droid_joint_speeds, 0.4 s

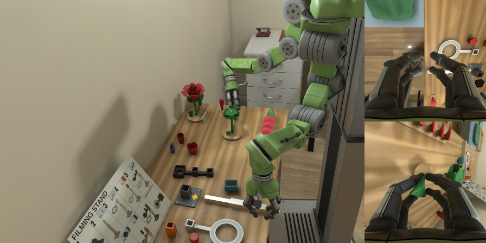R joints 43 7 33 36 148 148 -5, 374 -324 114, -12 71 -69, 16 70 69, 0, tips 19 -7 146, 18 7 146, -18 7 146, -18 -7 146. L joints 56 -27 70 70 120 148 -130, 281 497 255, 0 0 -100, 97 -23 0, 18, tips 18 17 146, 18 -17 147, -18 -17 147, -18 17 147. Torso joints 845. Base. Camera 327 1185 1094, 19 -80 -56, -98 -14 -14

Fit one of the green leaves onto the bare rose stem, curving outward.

[-0.06, -0.18, 0.11, 0.22, -0.03, -0.08, 0.09, 1.00, 0.000, 0.000, 0.000, 0.000, 0.000, 0.000, 0.000, 0.000, 0.000, 0.000, 0.000, 0.000, 0.00, 0.00, 0.00, 0.00, 0.00, 0.00, 0.00, 0.86, 0.000, 0.000, 0.000, 0.000, 0.000, 0.000, 0.000, 0.000, 0.000, 0.000, 0.000, 0.000, 0.000, 0.000, 0.000, 0.000]
